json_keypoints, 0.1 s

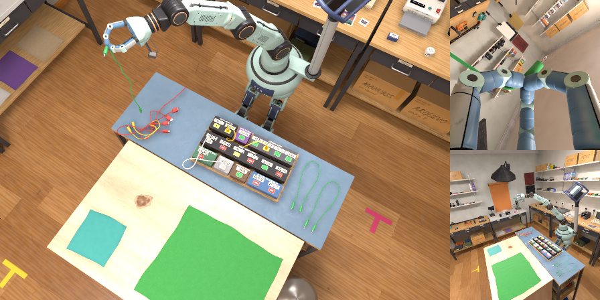R 656 -341 713, 88 -46 -10, 21 18 96, 0, tips 0 -8 134, 5 3 131, -7 7 135. Base. Camera 1095 351 1626, -34 -18 -92, -52 85 2
{"arm": {"points": [550.3, -285.8, 725.6, 654.3, -342.5, 703.7, 658.4, -338.8, 723.0], "thumb": [0.0, -8.2, 134.0], "index": [4.6, 3.2, 130.7], "middle": [-6.6, 7.3, 135.1]}, "base": [0.0, 0.0, 0.000]}

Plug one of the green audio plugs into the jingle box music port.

{"arm": {"points": [550.3, -285.8, 725.7, 652.8, -343.8, 697.0, 659.8, -337.5, 729.9], "thumb": [0.0, 10.9, 118.0], "index": [-13.4, -7.8, 112.6], "middle": [16.4, -8.8, 110.0]}, "base": [-0.1, 0.1, 0.000]}
